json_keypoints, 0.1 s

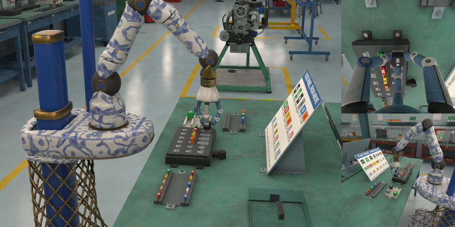R 445 56 77, 0 1 -100, 87 -50 0, 27, tips 0 -23 146, 19 11 146, -17 9 145. Base. Camera 630 -1707 705, -18 93 -32, 98 18 -1
{"arm": {"points": [445.4, 55.6, 196.5, 425.0, 68.2, 76.6, 466.0, 44.8, 76.4], "thumb": [0.0, -23.4, 146.1], "index": [19.2, 10.8, 146.1], "middle": [-17.0, 9.0, 145.1]}, "base": [0.0, 0.0, 0.000]}

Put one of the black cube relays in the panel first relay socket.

{"arm": {"points": [445.0, 55.2, 191.8, 431.2, 64.0, 71.9, 459.1, 48.1, 71.8], "thumb": [0.0, -16.8, 143.9], "index": [12.1, 3.1, 142.1], "middle": [-12.3, 7.2, 143.9]}, "base": [0.1, -0.1, 0.000]}
